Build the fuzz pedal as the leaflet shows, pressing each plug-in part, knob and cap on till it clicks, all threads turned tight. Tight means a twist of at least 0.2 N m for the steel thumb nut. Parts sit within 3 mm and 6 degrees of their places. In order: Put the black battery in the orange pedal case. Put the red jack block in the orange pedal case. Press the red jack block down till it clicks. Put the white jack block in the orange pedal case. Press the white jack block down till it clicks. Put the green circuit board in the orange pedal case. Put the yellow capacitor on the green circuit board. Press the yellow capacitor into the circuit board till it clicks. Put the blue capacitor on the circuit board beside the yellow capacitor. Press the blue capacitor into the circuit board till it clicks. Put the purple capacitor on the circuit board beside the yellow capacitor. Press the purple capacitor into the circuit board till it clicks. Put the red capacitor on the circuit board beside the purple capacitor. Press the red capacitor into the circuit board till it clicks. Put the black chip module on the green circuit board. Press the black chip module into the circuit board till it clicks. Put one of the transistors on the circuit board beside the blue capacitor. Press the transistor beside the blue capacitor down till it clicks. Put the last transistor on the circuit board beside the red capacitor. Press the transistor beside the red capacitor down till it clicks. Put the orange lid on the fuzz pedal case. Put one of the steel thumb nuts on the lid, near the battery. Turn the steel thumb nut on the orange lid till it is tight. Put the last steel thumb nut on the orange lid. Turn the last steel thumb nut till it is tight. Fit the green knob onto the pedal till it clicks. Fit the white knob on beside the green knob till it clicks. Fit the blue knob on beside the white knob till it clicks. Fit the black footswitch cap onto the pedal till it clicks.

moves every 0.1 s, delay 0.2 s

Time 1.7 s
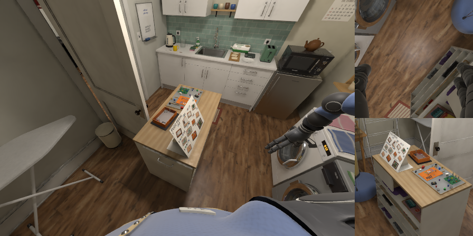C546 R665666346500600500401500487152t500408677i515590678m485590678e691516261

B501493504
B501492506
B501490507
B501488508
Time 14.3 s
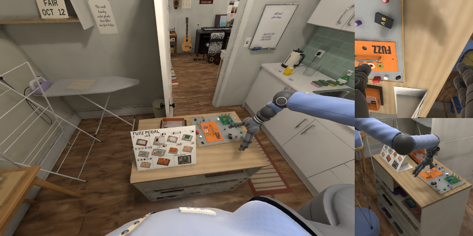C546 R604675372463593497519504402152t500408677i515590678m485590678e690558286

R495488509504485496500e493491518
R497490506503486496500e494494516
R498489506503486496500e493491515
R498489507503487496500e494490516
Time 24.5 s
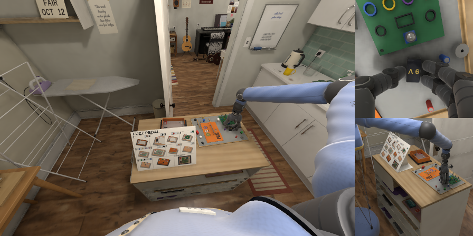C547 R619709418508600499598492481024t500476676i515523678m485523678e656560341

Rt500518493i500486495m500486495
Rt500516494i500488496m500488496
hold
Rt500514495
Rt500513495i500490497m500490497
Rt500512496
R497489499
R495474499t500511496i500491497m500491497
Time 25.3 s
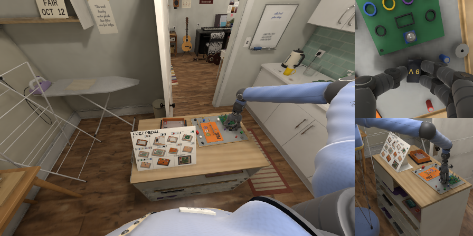C547 R619709418508600499598492481021t500478676i515521677m485521677e656560341

R484468498501508501500
R467476498502520504500
R454487498502528505500i500492498m500492498e495503504
R449492498502530506500e492507508
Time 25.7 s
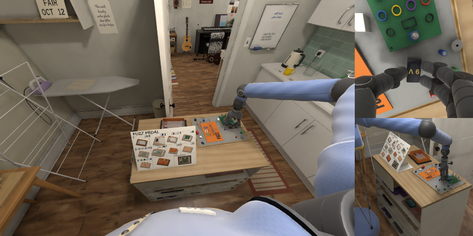C547 R612699418505600500594495467021t500478676i515521677m485521677e658557339

R447493498501531506500e492509507
R448494497501531507500e492511507
R447494498500531507500t500510497
R447493498500531507500t500509497
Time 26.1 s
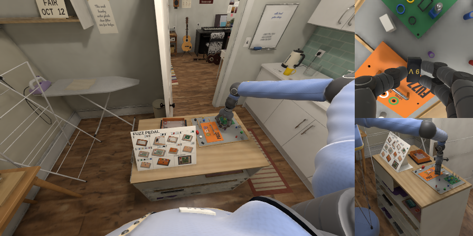C547 R589697417497600501570503428021t500478676i515521678m485521678e655560342

R447493498499531507500i500492498m500493498
R447493497498530508500i500493498
R447493498498530508500t500509497e489511509
R448494497497531508500t500508497i500494498m500494498
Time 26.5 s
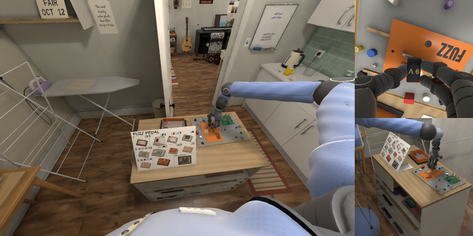C547 R566695416488599503529506405021t500477676i515521678m485521678e650566346

R448493497496530508500
R447493498495530509500
R447495498494530509500
R447494498494530509500e483516510
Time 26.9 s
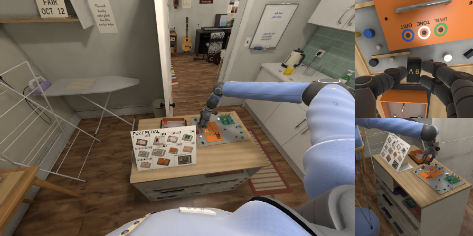C547 R544691416478598505483501401021t500477676i515521678m485521678e644570350

R448494497493530508500e482515510
R447494497493529508500e482517509
R446494497492529509500e481520509
R447493497491529509500e481520508
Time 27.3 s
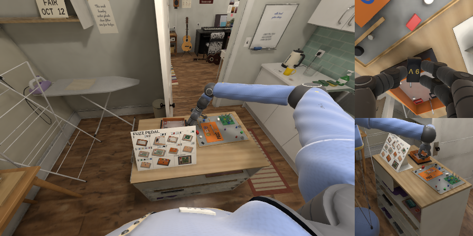C547 R521690415469595506443487419021t500477676i515521678m485521678e636577355

R448494497491529509500e479521508
R447494498490529510500e479522507
R447494498489528510500e478523506
R447494497489527510500e477523506
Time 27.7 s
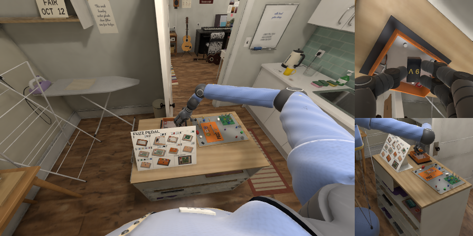C547 R498687414460591508417468454021t500477676i515521678m485521678e626585359

R453498497490524509500
R464505497492519507500
R477505499495512505500
R490503498498505502500
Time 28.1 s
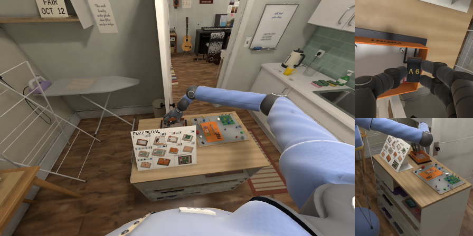C547 R478687413453588510412453492021t500477676i515521678m485521678e617595361

hold
hold
hold
hold
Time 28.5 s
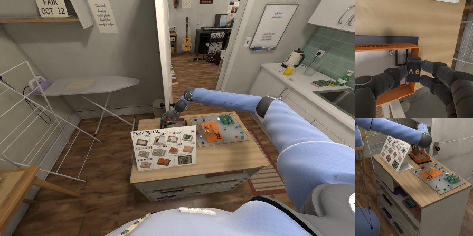C547 R476688413452587510412452497021t500477676i515521678m485521678e616597361

R499509499500501500500
R498519499
R498523499500501501500
R498521499500501501500
R499519499500501500500
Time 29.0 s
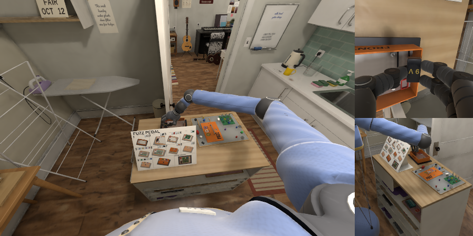C547 R475694413452587510413452497021t500477676i515521678m485521678e615601360

R499516499e497506498
R500511498
R500507497
R500503497
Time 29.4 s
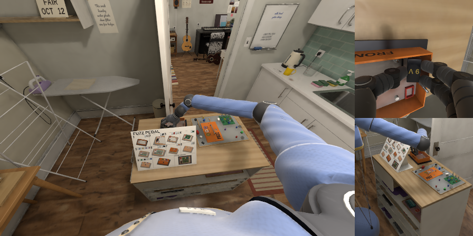C547 R475703413451587510413451499021t500477676i515521678m485521678e613604359

R500500496
hold
hold
hold
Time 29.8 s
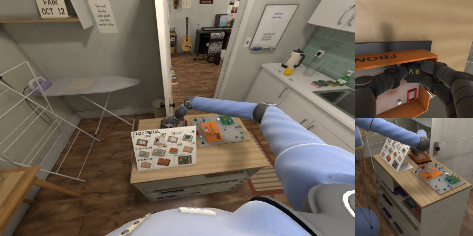C547 R475704413451587511413451499021t500477676i515521678m485522678e614605359

R500500497t500504499i500497499m500497499
R501500497t500499500i500499500m500499500
R502499497t500498500i500501500m500501500
Rt500497500i500502500m500502500
R501495497
R501491498
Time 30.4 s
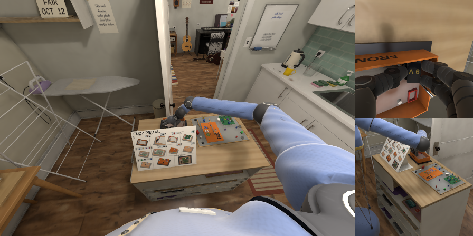C547 R476704413451587511413451498024t500477676i515523678m485523678e615605358

R500486499
R497484499i500501500
R490487499m500501500
R483493500499500500500t500499501i500501500
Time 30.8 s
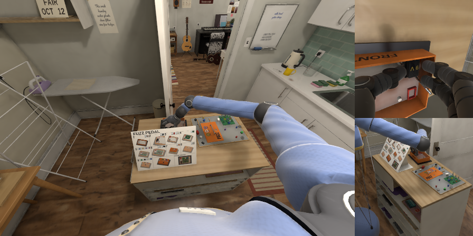C547 R476701412451587511413451498027t500475676i515524678m485524678e615603359

R480498502494497499500i500501500
R482500502489495498500
R489502502492496498500t500499500
R496504500
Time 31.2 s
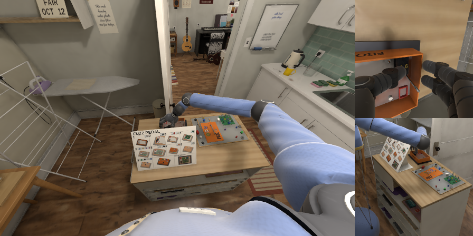C547 R470698413452587504413452499029t500474677i515525678m485525678e605602364

R500503498
R501503498
hold
hold
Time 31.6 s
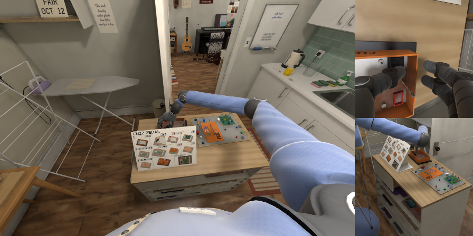C547 R468700413453588499412453499030t500473677i515525678m485525678e604602364

hold
R501484499499501500500t500497501i500502500m500502500e503490503
R507470498498503499500t500496501
R525473496493509498500t500498500
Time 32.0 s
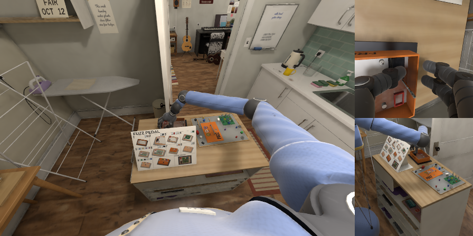C547 R468700413453588498412453499029t500474676i515525678m485525678e604601365

R542488493488515497500
R552495494485518496500
R553498494485519495500e527495489
R552498494485519494500e525493490
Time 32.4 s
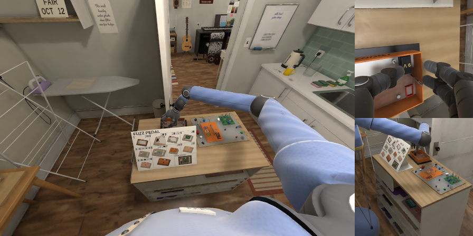C547 R482691412455589495412457519033t500471676i515527678m485527678e615597362

R552498494485519493500e524494489
R552498493486519493500e523495489
R552498493486519493500e523486491
R553498494486520492500e522479493
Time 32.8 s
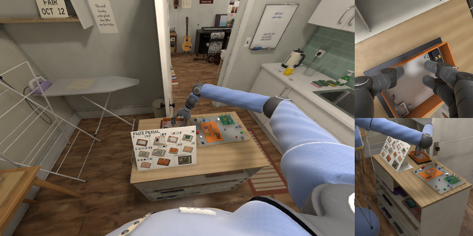C547 R505691409461591488419472552033t500471676i515527678m485527678e627594356

R552498494487520492500e521475494
R552499494488519492500e519475495
R550500494488518492500e516472497
R535509495491513494500e507486499
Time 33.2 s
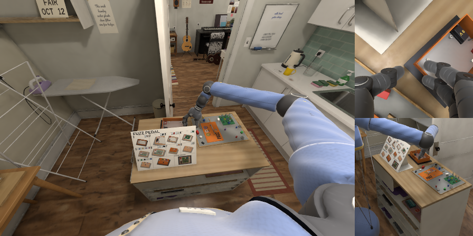C547 R528691407466592481437493577033t500471676i515527678m485527678e637584353

R519517498495507496500
R507514498
hold
hold
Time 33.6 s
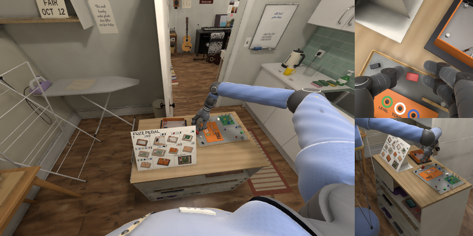C547 R541696406469592476451506587033t500471676i515527678m485527678e639582352

hold
R499507498500495499500
R498516498500491499500
R497520499500493500500
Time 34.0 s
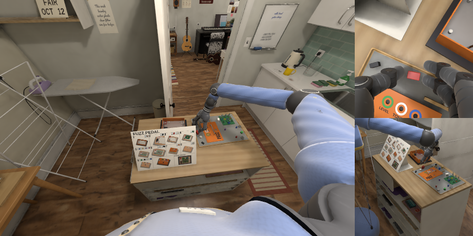C547 R542697406470592476450506586033t500471676i515527678m485527678e638582353

R499518500
R500511498
R500502498
hold
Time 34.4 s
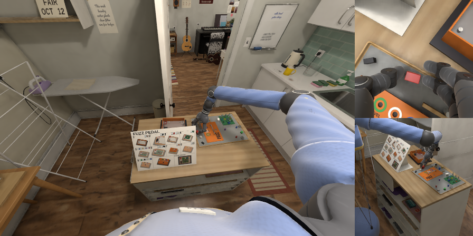C547 R541704406472592473443507582033t500471676i515527678m485527678e635585354

Rt500504500i500495500m500496500
Rt500505500m500495500
Ri500495500
Rt500505500i500496500m500495500
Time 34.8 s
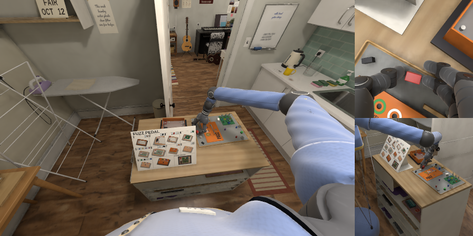C547 R541705406472592473443506582030t500473676i515525678m485525678e634585354

Rt500502499i500498499m500498499
Rt500505498i500497498m500496498
Rt500507497i500495498m500494498
hold
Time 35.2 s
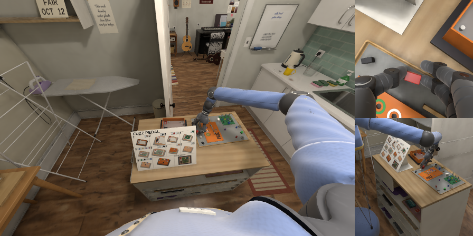C547 R541705405472592473443506582024t500476677i515521678m485523678e634585354

Rt500507498m500492498
Ri500498500
hold
R499496499m500491498
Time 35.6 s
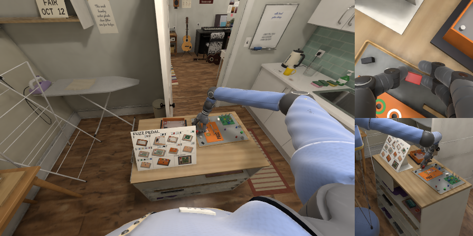C547 R541705405472592473443506582019t500478676i515516676m485524678e634585354

R499482499i500499499
R498467499e506484500
R494456500e504479503
R489454502502497500500m500490497e499476507
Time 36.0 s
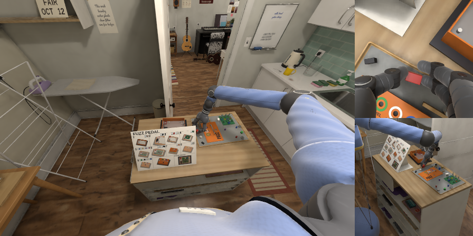C547 R541698405472592474443506582019t500478676i515515676m485524679e636582353

R485466504507488500500e494471510
R483482505512478501500e490474512
R480492506515473501500e488485511
R477495507515473500500e485492511
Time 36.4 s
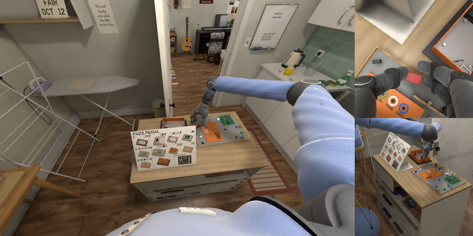C547 R536685408475595479430497571018t500478676i515515675m485524678e635570357

R474497507515473499500e480492514
R474499507514472498500
R473499508514472497500
R473499507514472496500
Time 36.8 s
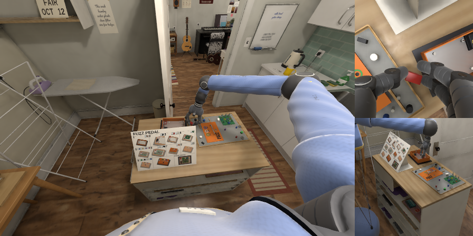C547 R525684411482598491407486534018t500478676i515515675m485524678e627566363

R473499507513472495500
R473499508513472495500
R474500508512472494500
R474499507511472492500
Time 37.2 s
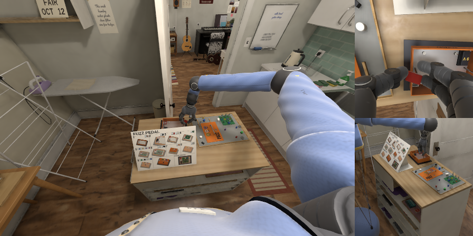C547 R514685416489599505401490489019t500478676i515515675m485524678e616563369

R473499507511472491500
R472499508511472491500
R473500508510472490500
R474499508510472488500
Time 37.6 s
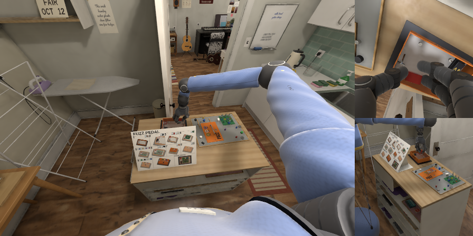C547 R505685419496599516412504453019t500478676i515515675m485524678e606560373

R474499508509472487500
R473499507508473487500
R473499507508473486500e455490509
R473499507508473485500
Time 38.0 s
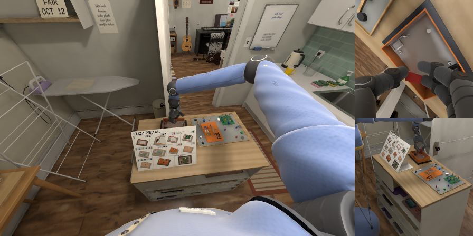C547 R493686424504595530446527420019t500478676i515515675m485524678e585556379

R473499508507474484500
R474499508506475484500m500489497
R475500506505477484500e452493503
R479500506505480485500e455493501
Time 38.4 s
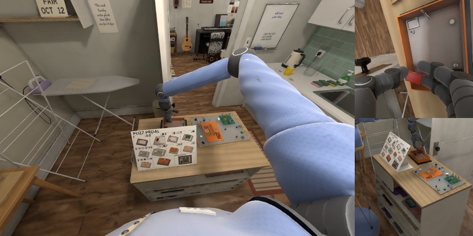C547 R482685428510590542489543411019t500478676i515515675m485524678e565550382

R486499503503488491500
R495499500501496497500
hold
hold
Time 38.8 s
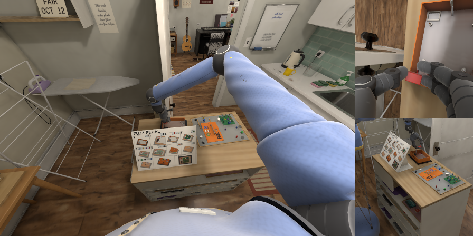C547 R476686430514586549513547413019t500478676i515515675m485523679e554548382

hold
hold
R498499498
hold
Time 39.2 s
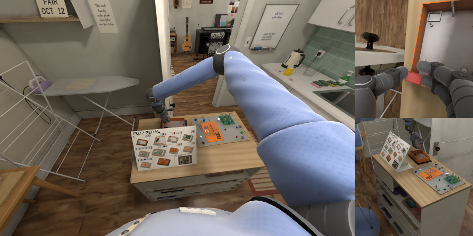C547 R476686430514586549513547413019t500478676i515515675m485523679e553548382

hold
hold
R499508500499499500500
R498518501498498500500
R498522501498498500500
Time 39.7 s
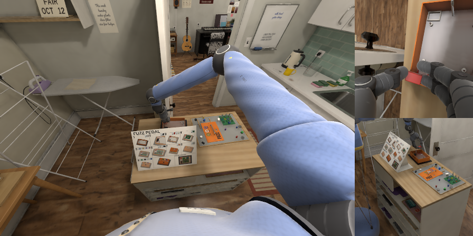C547 R476686430514586549513547413019t500478676i515515675m485523679e553548382

R498521501498498500500
R498518501498498500500
R498515501498499500500
R498511499t500505499m500489496
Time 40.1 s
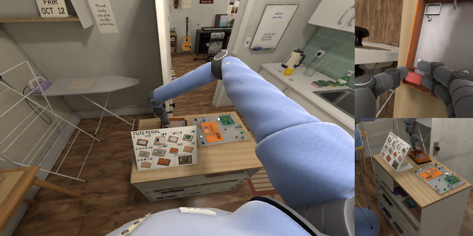C547 R475696431513588546516544411019t500478676i515515675m485523679e552556382

R499507498
R501503498
R501500498500499499500
R498499498500499495500
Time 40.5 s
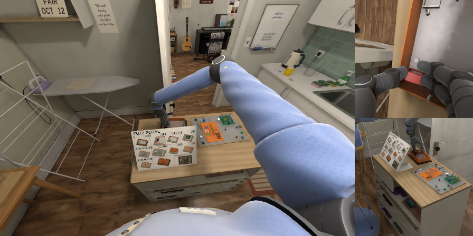C547 R475701431513589544516542411019t500477676i515515675m485522678e552559382

R495500498500500492500
R495500499500501493500
hold
hold
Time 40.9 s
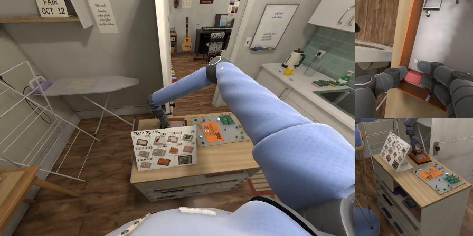C547 R474701431519588544520541411019t500476677i515515675m485522678e544560381

hold
hold
Rm500493498
Rt500502499m500498499
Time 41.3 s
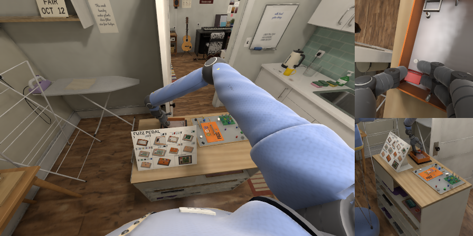C547 R475701431520587544520541411019t500477677i515515675m485522678e544560381

R499499498t500499500i500501500m500501500
Rt500497500i500502500m500502500
Ri500503500m500502500
hold
